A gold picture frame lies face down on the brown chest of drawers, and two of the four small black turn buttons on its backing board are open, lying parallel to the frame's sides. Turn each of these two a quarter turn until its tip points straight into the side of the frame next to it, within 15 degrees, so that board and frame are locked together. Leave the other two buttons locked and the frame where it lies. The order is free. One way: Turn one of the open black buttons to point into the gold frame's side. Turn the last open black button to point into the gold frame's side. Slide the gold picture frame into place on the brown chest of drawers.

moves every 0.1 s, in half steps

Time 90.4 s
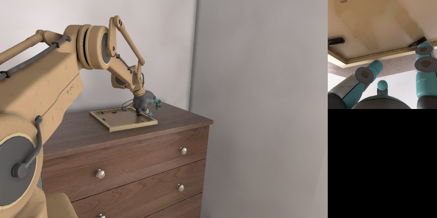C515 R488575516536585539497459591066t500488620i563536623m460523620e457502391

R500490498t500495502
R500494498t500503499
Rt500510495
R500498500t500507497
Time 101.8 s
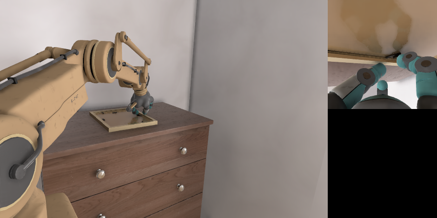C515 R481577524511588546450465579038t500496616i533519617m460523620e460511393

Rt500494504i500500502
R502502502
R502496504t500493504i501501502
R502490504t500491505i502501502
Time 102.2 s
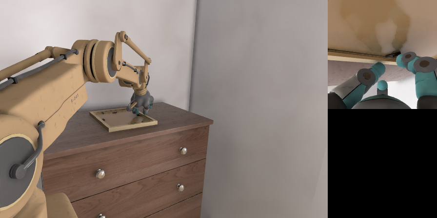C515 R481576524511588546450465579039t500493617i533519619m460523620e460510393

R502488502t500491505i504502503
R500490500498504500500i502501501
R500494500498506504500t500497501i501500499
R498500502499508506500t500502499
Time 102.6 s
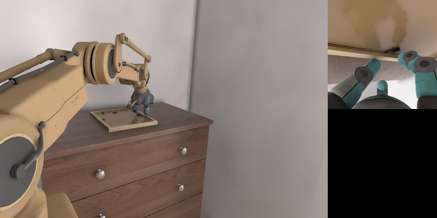C515 R481574525512589545452466581047t500485622i535520621m460523620e460512393

R500504502500506504500t500505498
R500508500500504502500t500504498
R500510500t500502499
R500512500t500502499
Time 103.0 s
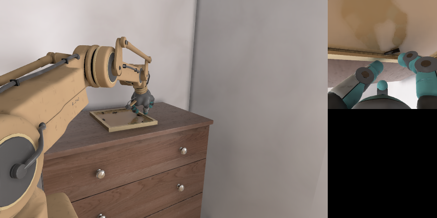C515 R481576525511589544456465582043t500491619i535520619m460523620e460514394

R498512500t500502499
R498512502t500502499
R498510502t500498501
Rt500493504
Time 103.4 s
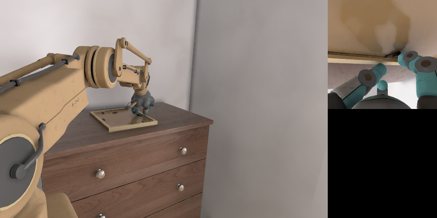C515 R481577524511589544456465582039t500497615i535520619m460523620e460514394

Rt500487507
Rt500484509i500500501
Rt500481509
R500508502t500481509
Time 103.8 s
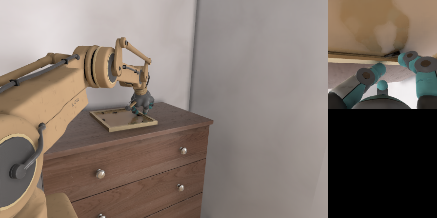C515 R481577525511589545456464582040t500495616i535520620m460523620e460514394

R500510500498496500500t500480509
R502510500498494500500t500483508i500500499
R502510500498490500500t500486507
R502510500498488498500t500490506
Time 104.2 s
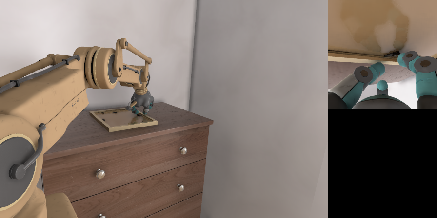C515 R481577525510589545452465580041t500494616i535520620m460523620e461514394

R502510500500488498500t500495504
R502510500500488500500t500499501
Rt500499501i499499501
R502508500498496500500t500497502i498499501
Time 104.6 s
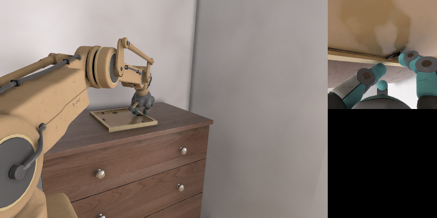C515 R481577525507589545447465577040t500496615i536521620m460523620e461514394

Rt500495503i496498500
Rt500492505i496498500
R502508500500498498500t500489506i496497499
R502508500500494500500t500487507
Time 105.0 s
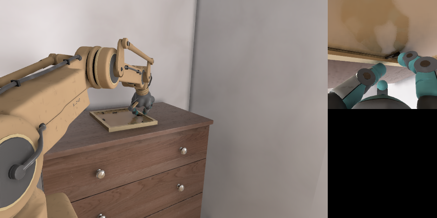C515 R481577525506589546446465576039t500496616i535520620m460523620e462514394

R504510500500490502500t500485507i495497498
R504510500498488502500t500484508
R504510500498488500500i496497497
R504510500498488500500t500489507
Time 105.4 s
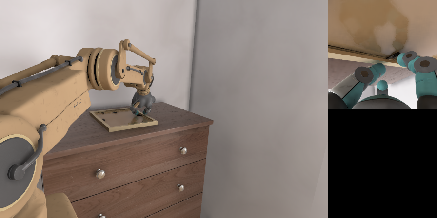C515 R481577525502589546441464572040t500495616i534520620m460523620e463515394

R504510500500488500500t500492505i497498497
R506510501500486500500t500495504i498499498
R504510500500488500500t500495504
R504508498498492500500i498499499
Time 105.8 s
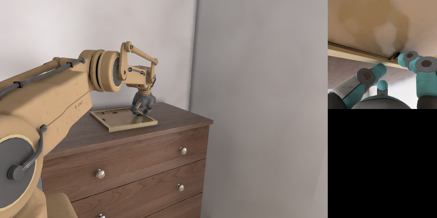C515 R481577525498589546436463567039t500497615i535520619m460523620e464516394

Rt500492505i497498500
Rt500488507i497498501
Rt500483509
R502506500500498498500t500479510i497498501
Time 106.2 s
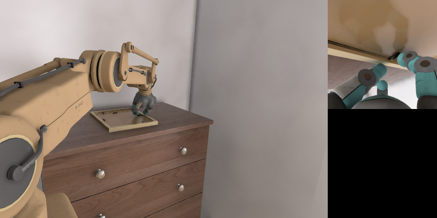C515 R482577525497589545435464567038t500497615i534520620m460523620e464516394

R504502500500502498500t500479510
R504496500500504496500t500478510i500500499
R506492501t500478509i502501499
R504488498498504500500t500482507
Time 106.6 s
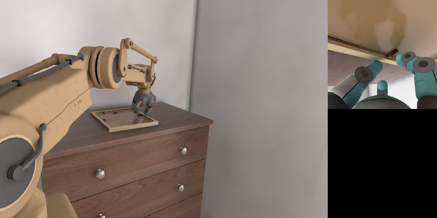C515 R482575525499589546435464568043t500487621i533519620m460523620e464514393

R499480494489512505500t500490504
R491476489481520508500t500503499
R490480487483518508500t500512495
R495490491
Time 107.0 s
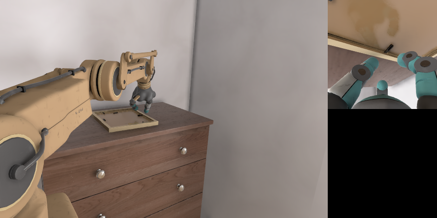C515 R481571523500593537445469577047t500484622i534520619m460523620e463524395

R500496496t500506497
hold
hold
hold
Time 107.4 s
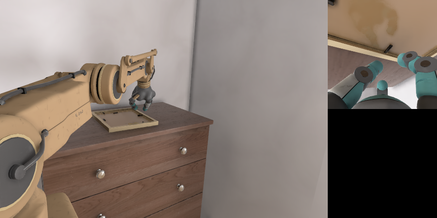C515 R481571522499593536446469578043t500490619i534520619m460523620e463524395

R500498500t500496502i502501501m499501501
R500498500500502500500t500479508i510506504m492505503
Rt500455508i521512504m481511503
Rt500441501i529517501m474515500
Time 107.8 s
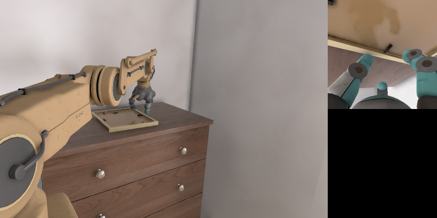C515 R481570523500593536446469579080t500462628i547527624m449529623e463526395

Rt500450494i527515497m480512498
Rm485508496
Rt500483493i509505496
R500500500
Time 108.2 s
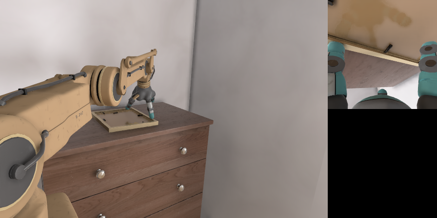C515 R481570523500593536446469579133t500421620i568539620m432540620e463526395

Rt500497498
R496494498t500503500i498499500m503498500
R489484493500504502500t500507500i495497500m506496500
R482476486498510504500t500510500i492495500m509495500
